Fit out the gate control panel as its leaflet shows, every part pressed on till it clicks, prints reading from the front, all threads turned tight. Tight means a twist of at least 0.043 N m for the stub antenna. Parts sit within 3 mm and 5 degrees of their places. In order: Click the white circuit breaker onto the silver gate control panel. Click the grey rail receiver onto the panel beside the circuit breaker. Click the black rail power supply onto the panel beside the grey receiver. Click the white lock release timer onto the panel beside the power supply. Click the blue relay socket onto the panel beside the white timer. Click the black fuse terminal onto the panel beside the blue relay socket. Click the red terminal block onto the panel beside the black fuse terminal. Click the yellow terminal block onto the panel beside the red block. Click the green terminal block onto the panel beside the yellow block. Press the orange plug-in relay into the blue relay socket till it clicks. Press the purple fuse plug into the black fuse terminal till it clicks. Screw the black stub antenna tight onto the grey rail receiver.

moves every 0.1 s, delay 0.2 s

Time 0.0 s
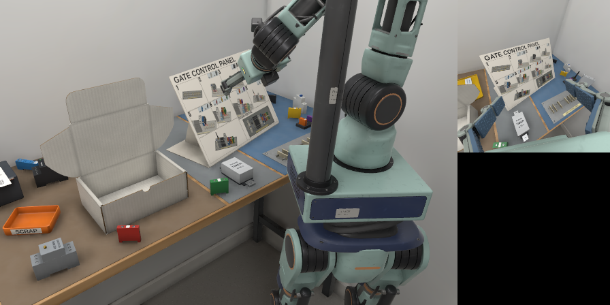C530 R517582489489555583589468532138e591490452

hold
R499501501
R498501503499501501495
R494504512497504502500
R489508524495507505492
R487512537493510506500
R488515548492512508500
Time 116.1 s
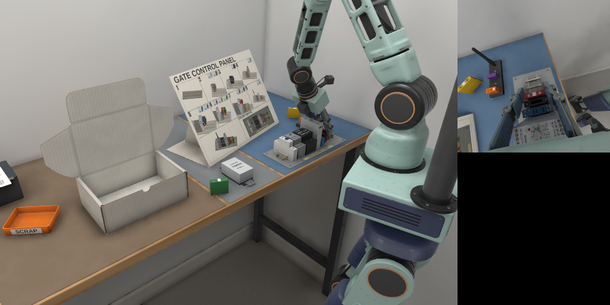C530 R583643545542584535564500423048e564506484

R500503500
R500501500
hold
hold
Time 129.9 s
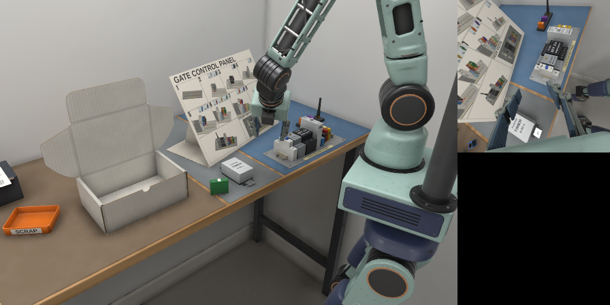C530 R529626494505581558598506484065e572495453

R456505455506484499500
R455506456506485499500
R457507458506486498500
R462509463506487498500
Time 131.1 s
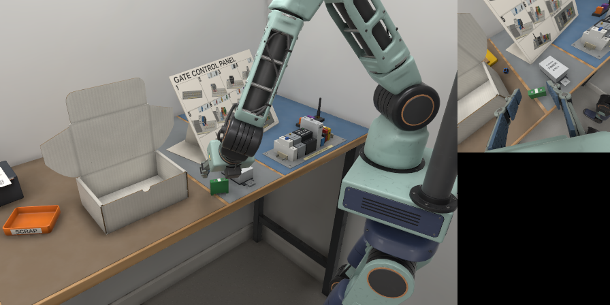C530 R497634460482571569597501524065e546510439

R500501501
R500504502500500500494
R500510506500500499500
R499515509500500499493
R498518510
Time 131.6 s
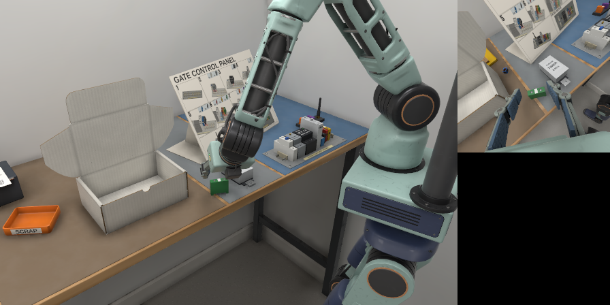C530 R497636462483571568597500524059e544511439

R498517509
R499512506
R500506504
hold
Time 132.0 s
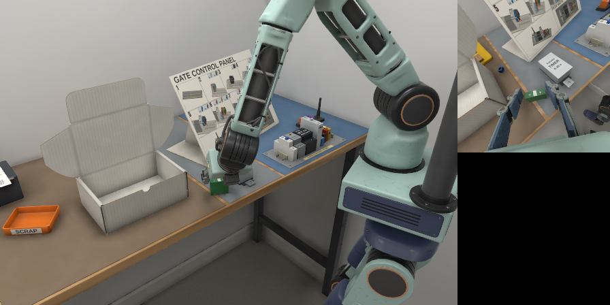C530 R496643465483571569597500524058e540515440

hold
hold
R500500500500500500480
hold
hold
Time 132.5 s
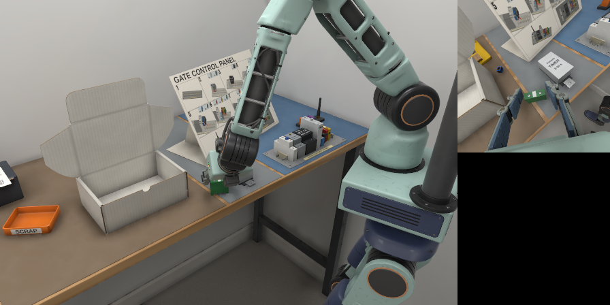C530 R496644466483571569597500524058e539515440

hold
hold
hold
hold
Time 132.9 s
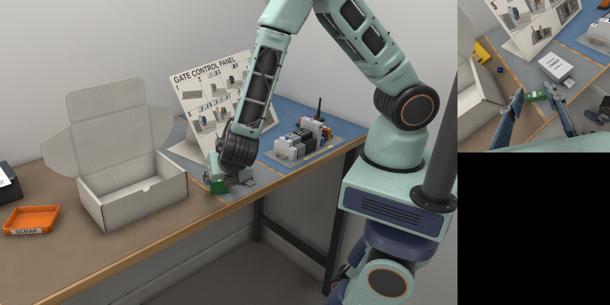C530 R496644466483571569597500524049e539515440

hold
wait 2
R500499500
R500497500
R500491500
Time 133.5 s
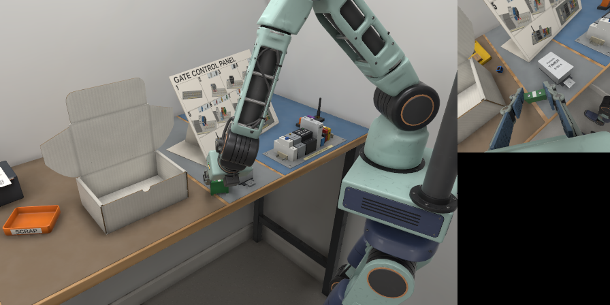C530 R496644466483571569597500524048e539515440

R501482500
R503470503499502500500
R507459507499504500500
R515452513497509500500
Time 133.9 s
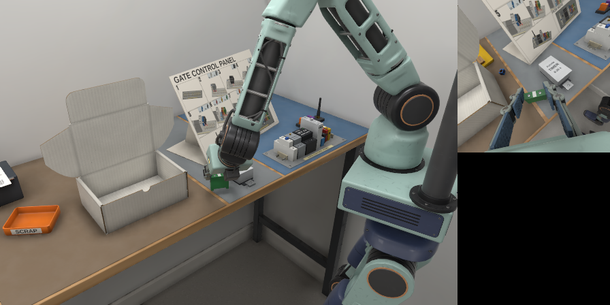C530 R496636466484571568597500523048e545510441

R523453520496514500500
R531462528495519500500
R538471534495523499500
R543482538496526499500
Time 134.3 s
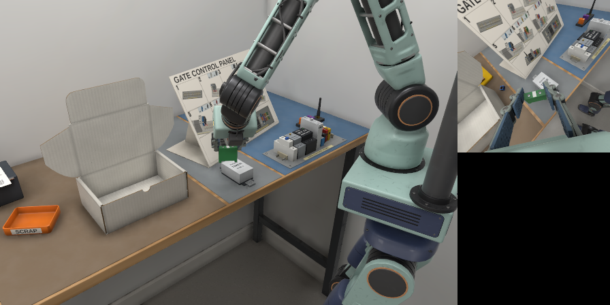C530 R506617474496575565600502504048e564498447

R546490541498529499500
R548494543500531498500
R548494543501531497500
R548493543503529496500
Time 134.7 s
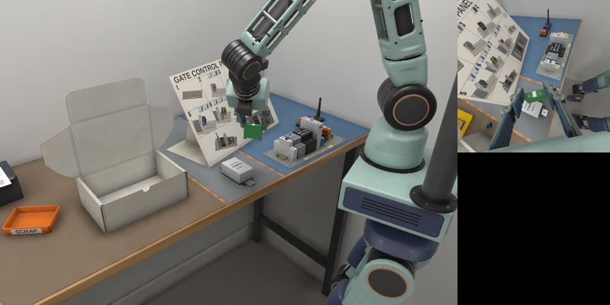C530 R525611492523578558593500463048e572495453

R548493542505527496500
R547494542506522496500
R547494542506516496500
R548494542504509497500
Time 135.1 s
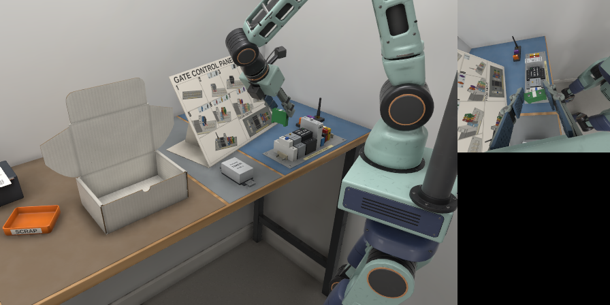C530 R545608510549573547571499429048e572496459

R548494543502504499500
R547496542
R546500542
R542511539
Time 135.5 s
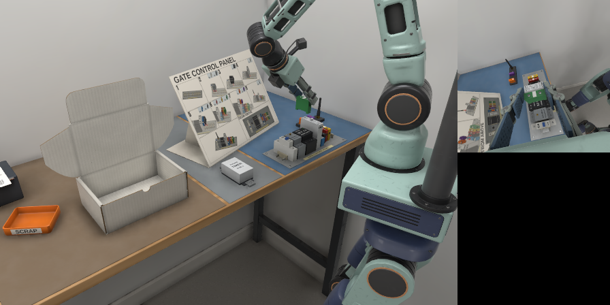C530 R566606529555571544563499423048e578494462

R540523538
R534534533
R529541528
R520545520
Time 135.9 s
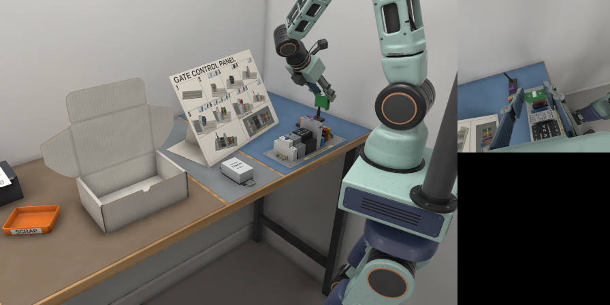C530 R583615545555571544563499423048e577496470

R512544512
R504534505
R500524501
R498514499
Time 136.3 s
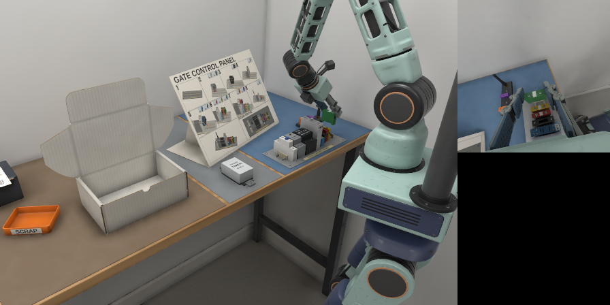C530 R590632551555570545564500423048e565505482

R498506499
hold
R500500500
hold
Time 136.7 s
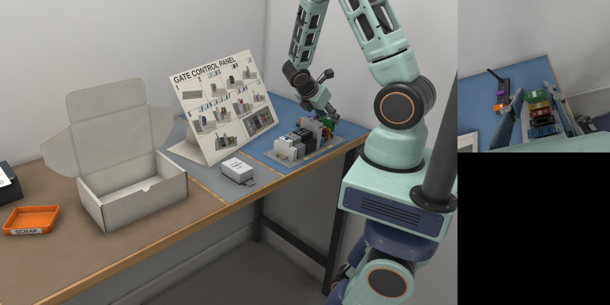C530 R590636551554571545564500423048e563507484

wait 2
R499502499
R499504498501499501500
R499506498
R500507499
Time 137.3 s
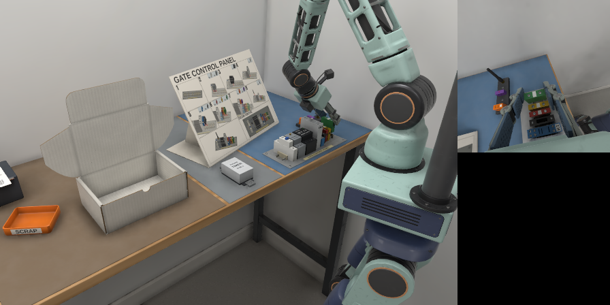C530 R590637551554571546564501423048e562507484

R500508500
R500509500
R500508500
R500508500
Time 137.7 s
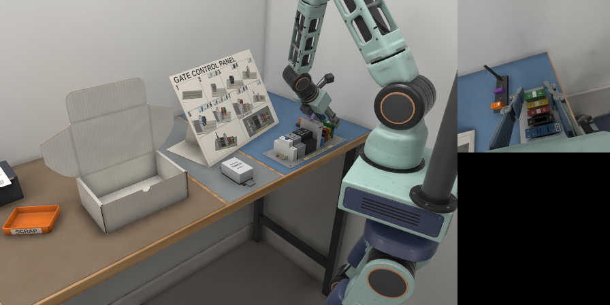C530 R590640550553571546565501424048e560509485

R500508500
R500509501
R501511501
R501514502
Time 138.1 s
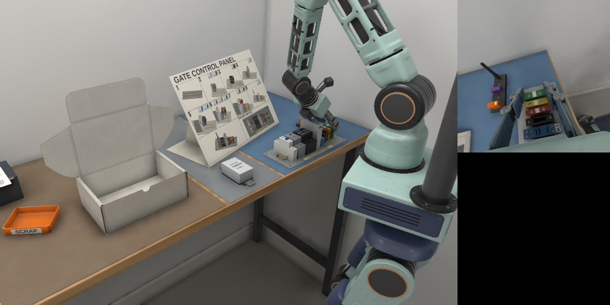C530 R590642550554570547565501424048e558511487

R501514502
hold
R501510501
R501506501
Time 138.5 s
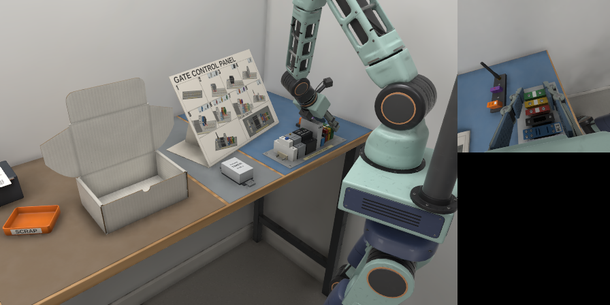C530 R590642550555570547565501424048e557512487

R501504501
R500502501
hold
hold
R500500501
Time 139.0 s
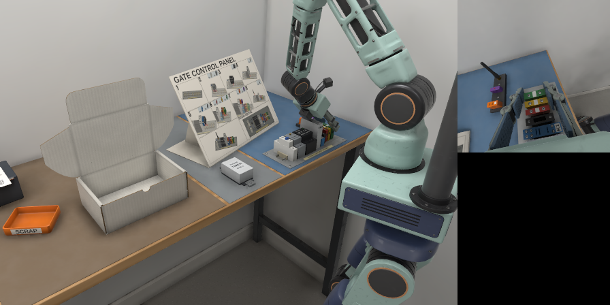C530 R590642550554570547565500424048e557512486

R500499501
hold
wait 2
R500500500500500500500
hold
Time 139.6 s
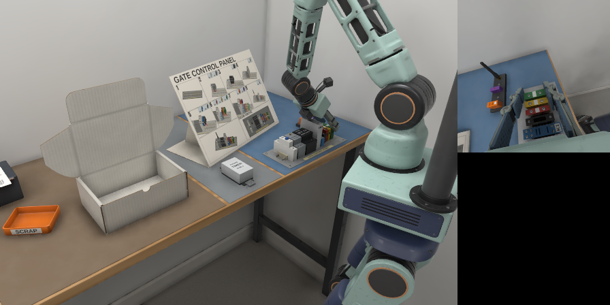C530 R590642550554570546565500424048e558511486

hold
hold
R500500500500500500517
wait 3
R500500500
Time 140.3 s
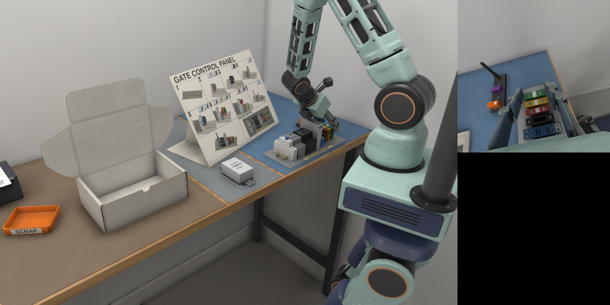C530 R590642550554570546565500424065e558511486

R500499500500500501500
R500495501
R500490502499500502500
R497485505497500504497
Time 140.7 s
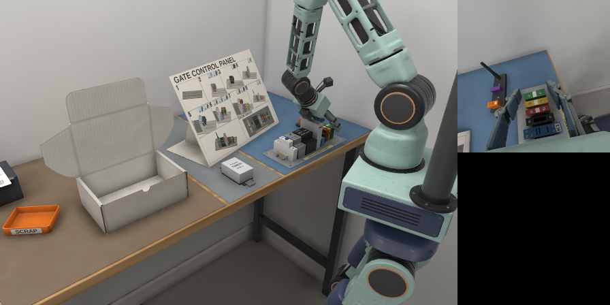C530 R590642550554571546565501424066e559510486

R493481511493500508500
R489481519489500512496
R486483525485500516500
R483488531483500520497
